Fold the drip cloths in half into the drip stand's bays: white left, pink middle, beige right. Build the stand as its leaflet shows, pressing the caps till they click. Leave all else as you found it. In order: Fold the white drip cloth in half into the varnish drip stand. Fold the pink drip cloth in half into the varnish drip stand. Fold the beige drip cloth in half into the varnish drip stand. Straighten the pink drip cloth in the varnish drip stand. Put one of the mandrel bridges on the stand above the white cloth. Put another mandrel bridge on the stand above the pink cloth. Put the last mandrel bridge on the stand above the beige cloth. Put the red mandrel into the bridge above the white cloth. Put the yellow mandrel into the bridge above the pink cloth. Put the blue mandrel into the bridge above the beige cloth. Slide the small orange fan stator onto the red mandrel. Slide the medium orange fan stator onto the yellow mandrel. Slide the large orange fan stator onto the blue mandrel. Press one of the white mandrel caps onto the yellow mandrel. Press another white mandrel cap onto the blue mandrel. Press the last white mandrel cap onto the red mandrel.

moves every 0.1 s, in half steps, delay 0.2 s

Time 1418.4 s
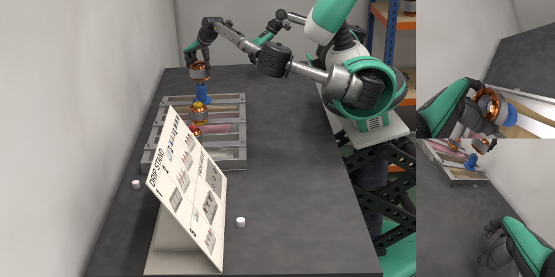C527 R544688797499600501405500467042t515518624i523576626m506576625r490540566l479539560e642662779 L478663713500600499570500429074t514499625i523410626m506410626r490457556l478458551e540627625

hold
hold
hold
L502492500t504455495
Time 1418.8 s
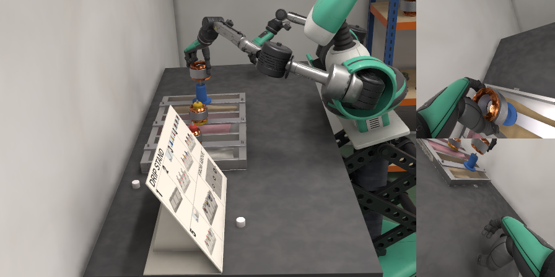C527 R544688797499600501405500467042t515518624i523576626m506576625r490540566l479539560e642662779 L478662713500600499570500429074t514499625i523410626m506410626r490457556l478458551e540627625

L501496498500500502500
L501500496501500504500
L499500494
L499498496503500503500
L500494498
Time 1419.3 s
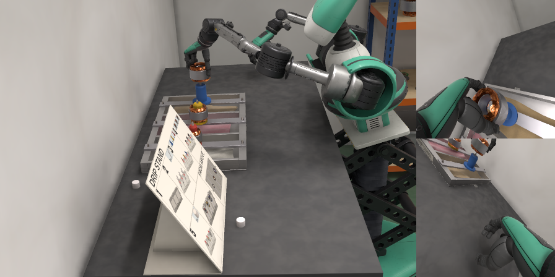C527 R544688797499600501405500467042t515518624i523576626m506576625r490540566l479539560e642662779 L477664712498600500570501428074t515499625i523410626m506410626r490457556l478458551e539627623

L504492499
L504494499
L504498499
L504500499
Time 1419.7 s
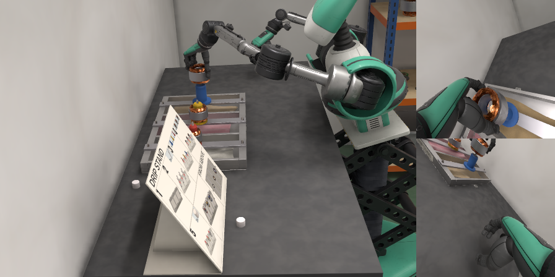C527 R544688797499600501405500467042t515518624i523576626m506576625r490540566l479539560e642662779 L477665712497600501570503429074t516499625i523410626m506410626r490457556l478458551e539628622

L504500499
L503500497
L503502497
L504500499
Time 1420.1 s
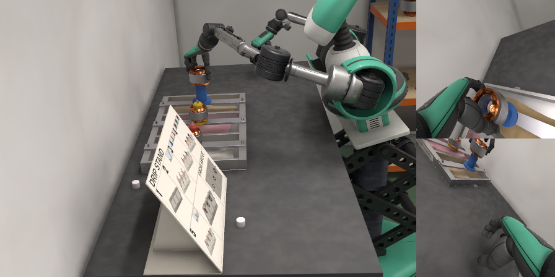C527 R544688797499600501405500467042t515518624i523576626m506576625r490540566l479539560e642662779 L477668712497600501570503429074t515499625i523410626m506410626r490457556l478458551e539629622

L502500500
L504498499t501456495
L504500499
L504498499e496514499
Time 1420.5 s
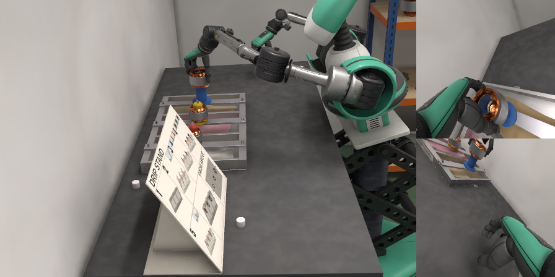C527 R544688797499600501405500467042t515518624i523576626m506576625r490540566l479539560e642662779 L477670712497600500570503429075t515499625i523410626m506410626r490457556l478458551e538630621

L501500498e496514499
L501500498e498504500
L504500499
L504500499
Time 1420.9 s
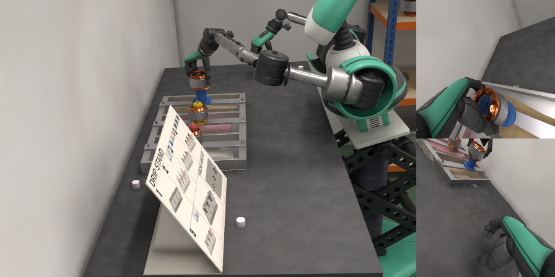C527 R544688797499600501405500467042t515518624i523576626m506576625r490540566l479539560e642662779 L477673712497600501570503429074t515499625i523410626m506410626r490457556l478458551e537632621

L504500499
L504500499
L504500499
hold
